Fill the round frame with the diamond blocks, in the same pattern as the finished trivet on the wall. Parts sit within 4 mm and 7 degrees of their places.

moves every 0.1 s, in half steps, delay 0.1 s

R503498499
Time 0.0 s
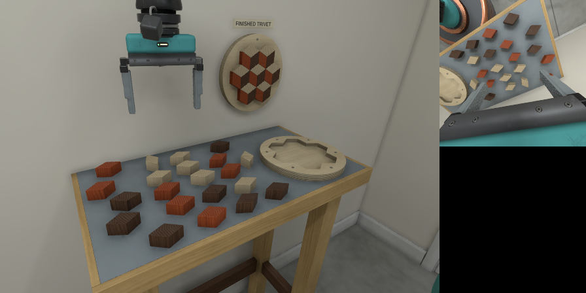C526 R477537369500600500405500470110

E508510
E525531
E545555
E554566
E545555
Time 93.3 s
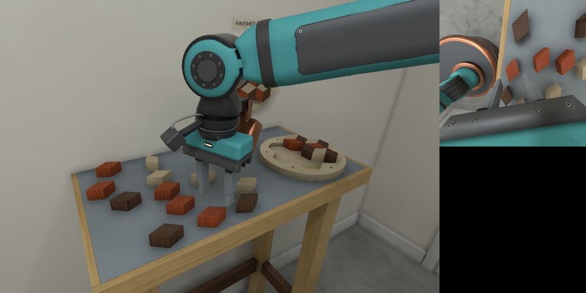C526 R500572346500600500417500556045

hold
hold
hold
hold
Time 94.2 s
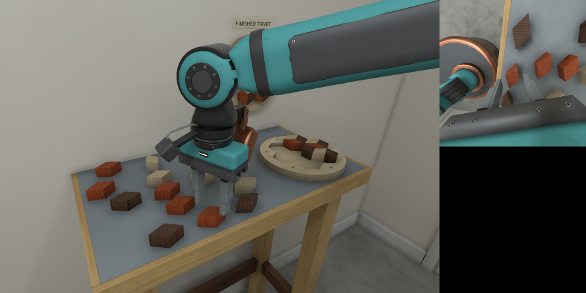C526 R500576345500600500417500556045

R503522498
hold
hold
hold
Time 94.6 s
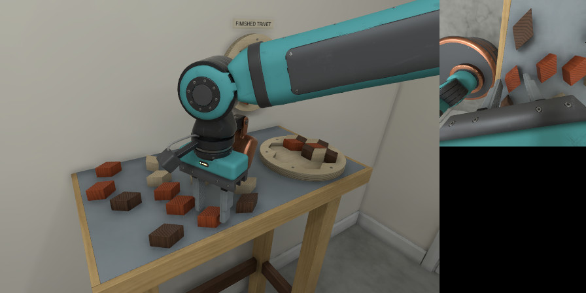C526 R500579345500600500417500556045

R502498499500500500478
hold
hold
hold
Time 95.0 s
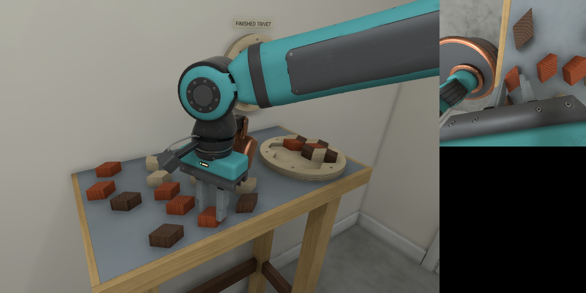C526 R500579345500600500417500556029

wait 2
R502484499
R502468499
R504446502500502500500
R512432507500504500500
R528436520500510500500
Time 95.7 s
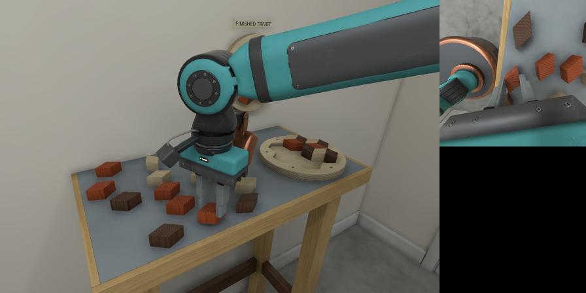C526 R500576345500600500417500556029

R547448533500518500500
R574468553500528500500
R599482569500536500500
R616490581500542500500
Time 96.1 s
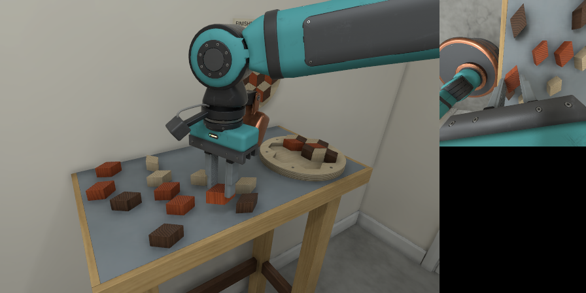C526 R505568349500600500422500562029

R625496587502546499500
R629496592501548499500
R629498593503548497500
R630498594502548497500
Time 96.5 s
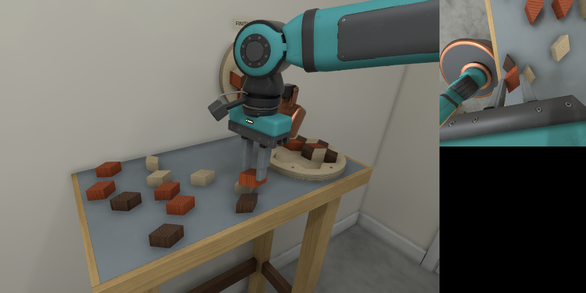C526 R525567363499600499440501580029

R630498594504548498500
R631500592503548499500
R632500593503548499500
R629500592501548498500
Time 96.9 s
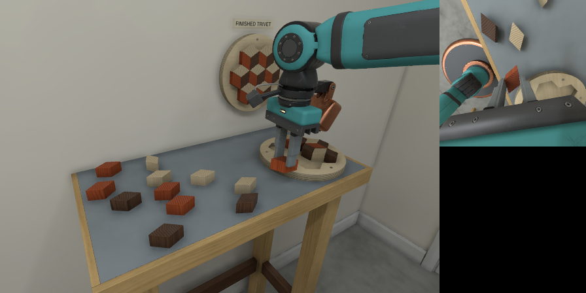C526 R543567378499600499461500592029

R626498589501546496500
R615500582501544496500
R603502573503538497500
R582506559503530496500
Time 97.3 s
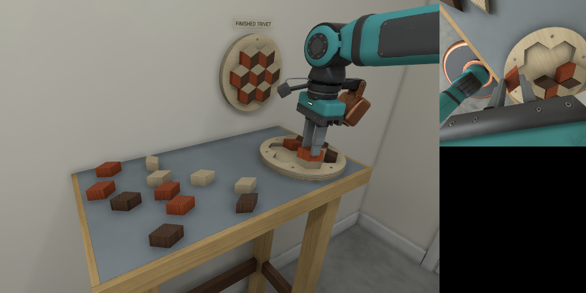C526 R559567389499600499481501598029

R563506543502522498500
R541506528500514498500
R525504516500510498500
hold
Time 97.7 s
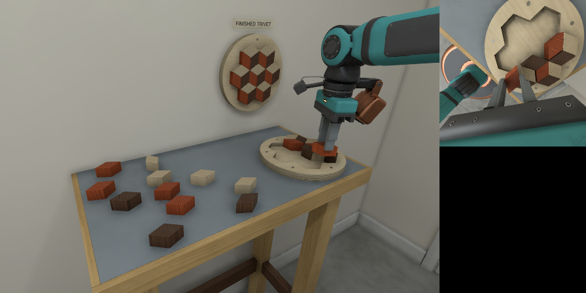C526 R570568397500600500495500600029

hold
hold
hold
R500504500
R498510500
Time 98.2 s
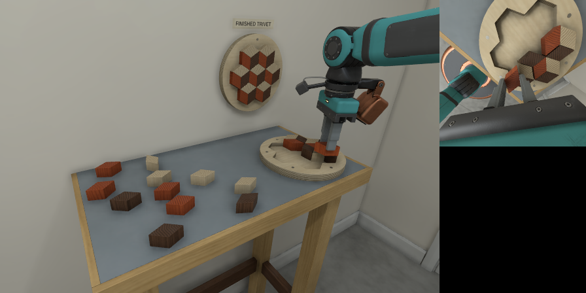C526 R572568398500600500497500600029

R498516500
R500520500
R502522502
R502522506
